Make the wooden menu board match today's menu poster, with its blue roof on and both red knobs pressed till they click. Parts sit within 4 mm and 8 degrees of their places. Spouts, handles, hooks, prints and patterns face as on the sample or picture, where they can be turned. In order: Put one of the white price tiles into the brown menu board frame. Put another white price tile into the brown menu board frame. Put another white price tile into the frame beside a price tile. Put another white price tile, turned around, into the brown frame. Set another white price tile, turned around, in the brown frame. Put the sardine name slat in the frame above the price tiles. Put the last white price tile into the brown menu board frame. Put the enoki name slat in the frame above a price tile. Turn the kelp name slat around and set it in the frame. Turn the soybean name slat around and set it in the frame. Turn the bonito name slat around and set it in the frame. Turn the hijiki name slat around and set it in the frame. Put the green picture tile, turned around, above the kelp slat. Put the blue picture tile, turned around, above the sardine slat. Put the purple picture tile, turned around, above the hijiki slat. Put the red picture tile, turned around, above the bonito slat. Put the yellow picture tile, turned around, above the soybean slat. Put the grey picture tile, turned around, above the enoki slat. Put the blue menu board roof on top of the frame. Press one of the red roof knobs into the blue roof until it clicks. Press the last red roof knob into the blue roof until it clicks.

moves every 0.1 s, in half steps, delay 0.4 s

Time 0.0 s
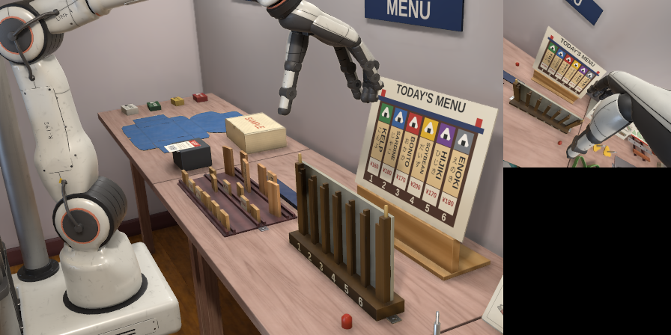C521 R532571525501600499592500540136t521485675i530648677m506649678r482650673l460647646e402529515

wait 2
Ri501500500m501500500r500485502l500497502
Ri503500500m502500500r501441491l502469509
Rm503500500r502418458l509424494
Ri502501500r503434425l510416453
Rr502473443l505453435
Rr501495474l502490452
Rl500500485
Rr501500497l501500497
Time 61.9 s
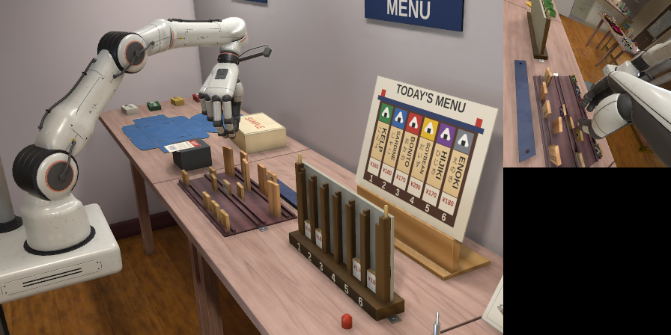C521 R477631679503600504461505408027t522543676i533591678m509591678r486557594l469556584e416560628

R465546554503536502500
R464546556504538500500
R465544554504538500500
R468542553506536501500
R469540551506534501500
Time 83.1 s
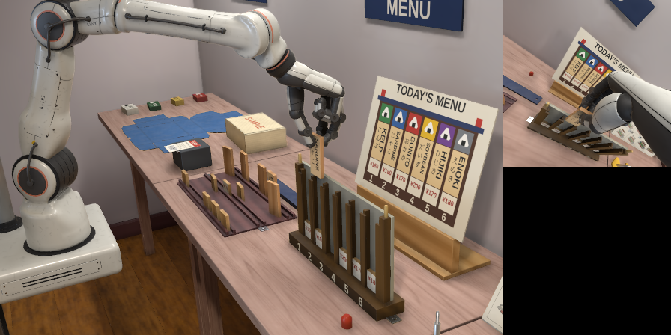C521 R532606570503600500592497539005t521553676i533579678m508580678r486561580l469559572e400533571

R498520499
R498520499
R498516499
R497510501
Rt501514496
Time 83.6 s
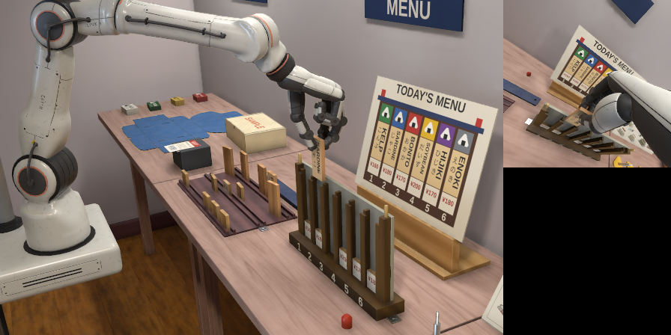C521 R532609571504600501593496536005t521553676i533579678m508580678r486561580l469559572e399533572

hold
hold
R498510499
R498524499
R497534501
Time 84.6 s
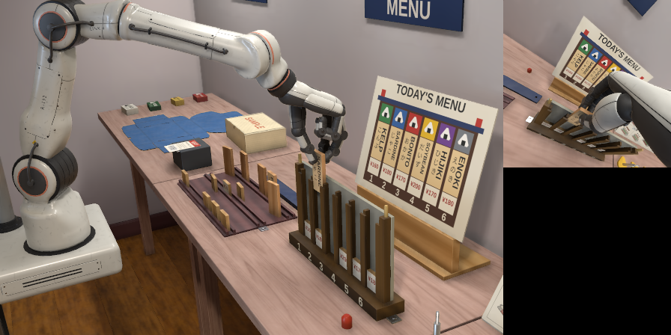C521 R532618571504600501593496536005t520553677i533578678m508580678r486561580l469559572e401533571

Rt500499500i500501500m500502500
R498498499t500498500i500502500m500502500
Rt500498500i500502500m500502500
Rt500495500i500507500m500505500r500499502l500499502
Rt501492500i500510500m500509500r500500505
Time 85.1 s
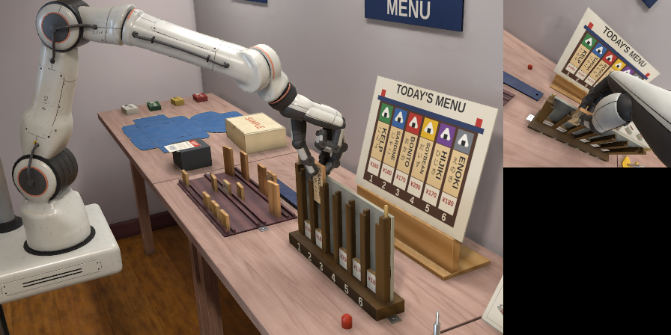C521 R532623571504600501593496536007t520552677i534579678m509581678r486561580l469559572e402534571

Rm500506500r500499506l501497507
Rm500503500r500495506l501498505
Rr500496506l502497505
R497496501r500499507l501498504
R496480503
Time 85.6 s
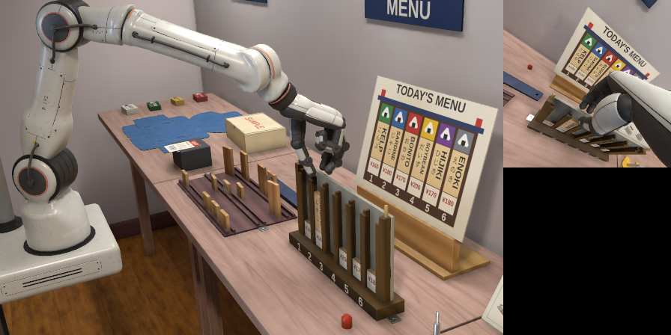C521 R532623571504600501593496536020t520546677i534587678m509588678r486560582l469558574e402534571

R493460508l500500502
R478452531l500501502
R459458562
R447470583
R441480589499498502500
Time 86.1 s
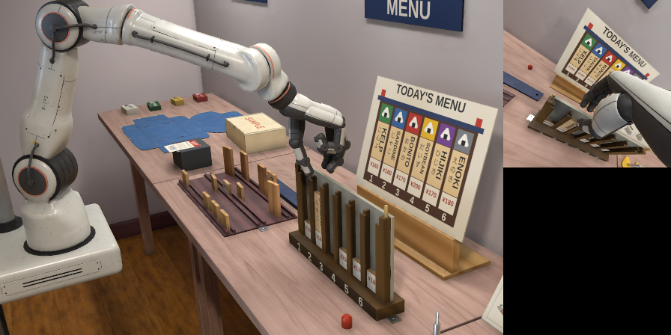C521 R532621571504600501593496536028t521542677i534591678m509590678r486557593l470554582e401533571

R441490589
R442496591501498503500
R442504591
R441508589
R442516587501498503500
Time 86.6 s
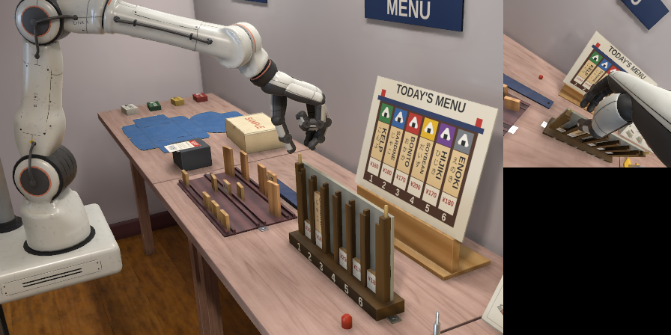C521 R522613587504600501593496536028t521542677i534591678m509591678r486557594l470555584e389530576

R445522586
R445530586
R443534585501498503500
R445538582
R448544581
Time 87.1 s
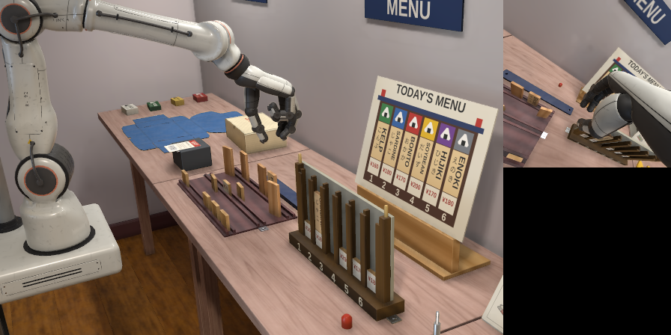C521 R506614612504600500593497537028t521542677i534591678m509591678r486557594l470555584e376529577

R449550579502498501500
R450554577
R451558576
R453560572501498503500
R454564570
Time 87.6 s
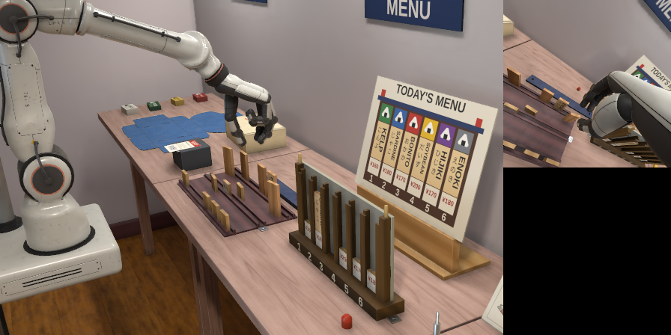C521 R492624636502600500592498538028t521542677i534591678m509591678r486557594l470555584e372528577

R455566569
R457568565
R460566563
R468556549502498501500
R476540535
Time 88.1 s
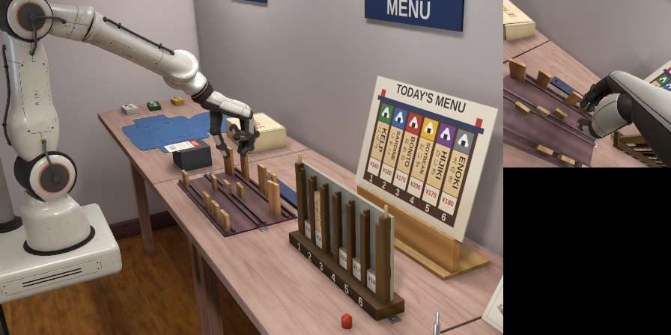C521 R479641656501600499592499540028t521542677i534591678m509591678r486557594l470555584e378529581

R486520517
hold
hold
R502498497
R501500498t500503500i500497500m500498500
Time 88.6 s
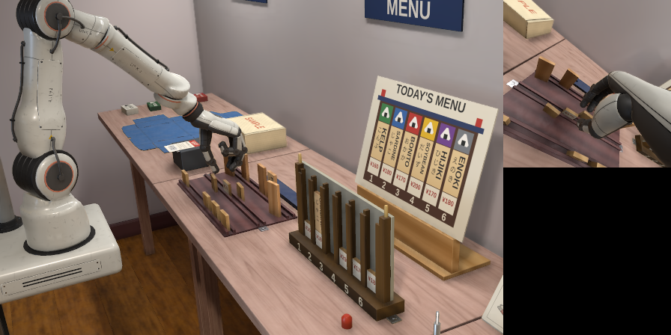C521 R469657672501600499591499540028t521542677i534591678m509591678r486557594l470555584e385531591

R506512506t501504499i500497499m500498499
R510526515t500502500m500499500
R512538516m500499500
R509542512
R504540505
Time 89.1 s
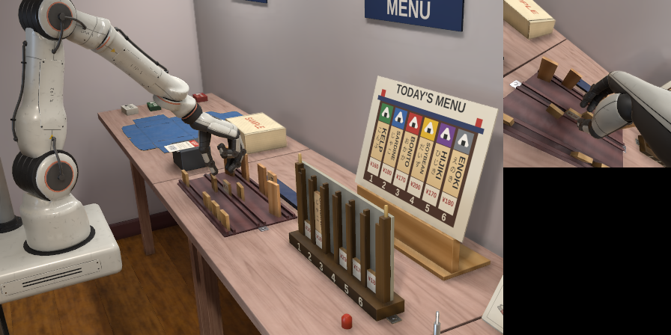C521 R469658673501600500591499540026t521543677i534590679m509590678r486557594l470555584e386531592

R500534500t500503500m500499500
R499522497t500506500i500497501m500495500
R499510497t500506500
Rt500506500i500495500m500495500
Rt500506500i500494500m500495500
